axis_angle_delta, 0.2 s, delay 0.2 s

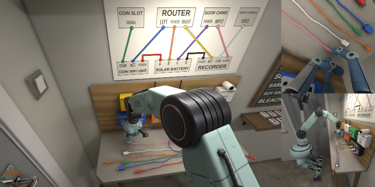R 518 184 817, -1 6 -100, -12 99 6, 28, tips 0 28 103, 16 9 146, -17 9 147. Base. Head -8 34. Camera 69 198 1428, 82 -11 -56, -13 -99 0

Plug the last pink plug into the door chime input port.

position: 0.5 -1.0 -4.0; rotation: -0.02 -0.11 -0.99 3.4; gripper: 2.9; thumb: 0.0 0.0 -0.1; index: 0.0 0.0 0.0; middle: 0.0 0.0 0.0
head: 0.1 0.1
